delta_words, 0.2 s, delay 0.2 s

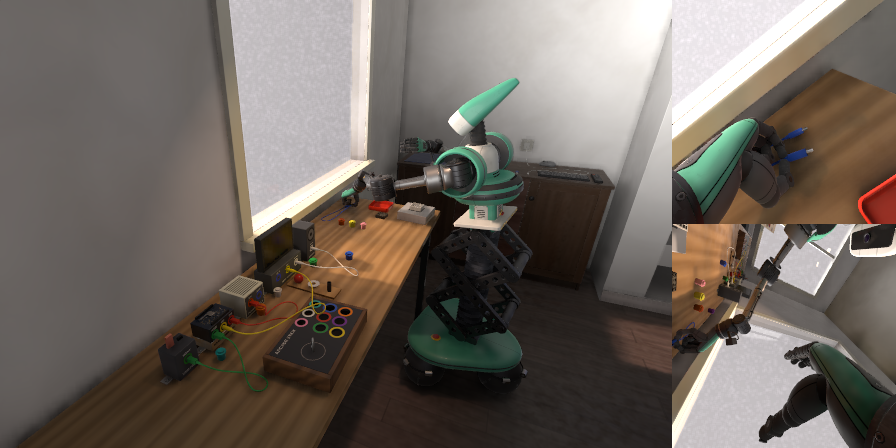R 361 452 1978, -99 14 10, -15 -35 -92, 96, tips 15 -12 123, 21 106 124, 4 106 125, -13 107 122, -28 104 102. L 79 727 1834, 7 99 9, 85 -1 -53, 0, tips 18 -38 105, 20 -53 107, 6 -43 71, -10 -40 64, -21 -39 57. Base. Camera 746, 0 41 91, 100 0 0

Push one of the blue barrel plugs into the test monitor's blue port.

R right 0t500500500i500500500m500500500r500500500l500500500 L left 23 up 102 near 44 tipaway 4 ccw 3 tipright 1t500496498i500505498m500500495r500500495l500499496 B500500500
